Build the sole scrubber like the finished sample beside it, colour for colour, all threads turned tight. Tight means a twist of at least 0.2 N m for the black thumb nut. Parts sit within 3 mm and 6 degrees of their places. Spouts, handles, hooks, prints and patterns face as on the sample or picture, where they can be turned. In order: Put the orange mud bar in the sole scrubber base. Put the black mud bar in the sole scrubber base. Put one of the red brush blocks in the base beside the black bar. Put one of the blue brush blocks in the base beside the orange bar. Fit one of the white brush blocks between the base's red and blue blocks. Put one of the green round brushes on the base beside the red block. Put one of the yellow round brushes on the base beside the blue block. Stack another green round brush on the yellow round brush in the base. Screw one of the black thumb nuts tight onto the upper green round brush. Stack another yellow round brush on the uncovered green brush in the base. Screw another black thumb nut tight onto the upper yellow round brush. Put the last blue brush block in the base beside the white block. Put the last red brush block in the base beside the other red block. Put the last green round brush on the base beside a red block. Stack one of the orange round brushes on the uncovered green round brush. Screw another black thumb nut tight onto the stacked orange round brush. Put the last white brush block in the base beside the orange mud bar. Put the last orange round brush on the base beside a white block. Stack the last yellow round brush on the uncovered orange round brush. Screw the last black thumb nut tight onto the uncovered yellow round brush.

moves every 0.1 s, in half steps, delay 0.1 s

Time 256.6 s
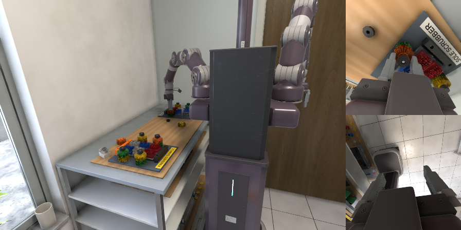C518 R668577503500600500593500463094e648458480 L488603607500600500475500597037e509504556

L499498498500440500500
hold
hold
L501496498500500500463
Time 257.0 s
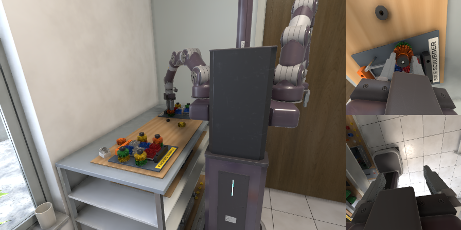C518 R668577503500600500593500463094e648458480 L488603607500600500434500575037e509504556

hold
hold
hold
L501498498500508500500
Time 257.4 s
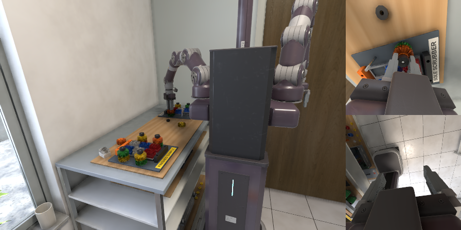C518 R668577503500600500593500463094e648458480 L488603607500600500434500575026e509504556

L501498498500546500500
L501498498500586500500
L501498498502602499500
L501498498502604499500
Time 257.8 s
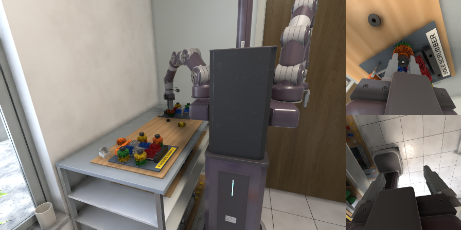C518 R668577503500600500593500463094e648458480 L488603607500600500463500593026e509504556

L501498498502604499500
L501498498502604499500
L501498496502604499500
L501498496502606499500
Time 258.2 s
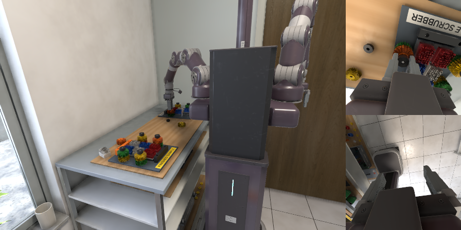C518 R668577503500600500593500463094e648458480 L488603608500600500550500586026e509504556

L501498496502606499500
L501498496501604498500
L501498496501604498500
L501498496501604498500
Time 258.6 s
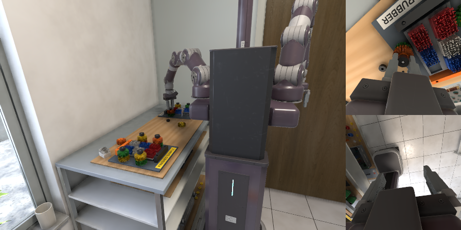C518 R668577503500600500593500463094e648457480 L488603608500600500594500533026e509504556

L501498496499604498500
L499498496499606498500
L498498494499606498500
L498498494499606498500
